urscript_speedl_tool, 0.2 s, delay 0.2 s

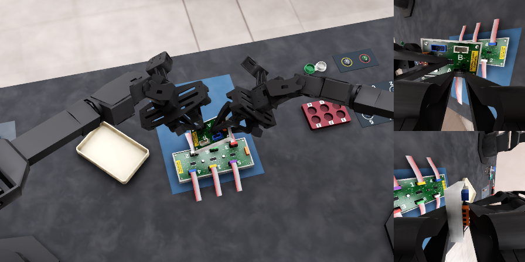R 80 803 425, -75 64 -14, -63 -76 -12, 16. L 36 798 434, 54 84 9, -82 55 -15, 16. Camera 959, 4 89 46, 100 -4 0

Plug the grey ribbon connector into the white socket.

speedl(in_tool([0.008, 0.008, 0.003, -0.04, 0.02, 0.00]), a=5) # right
rq_move(210) # right
speedl(in_tool([0.009, 0.003, -0.010, -0.05, 0.00, -0.02]), a=5) # left
rq_move(209) # left
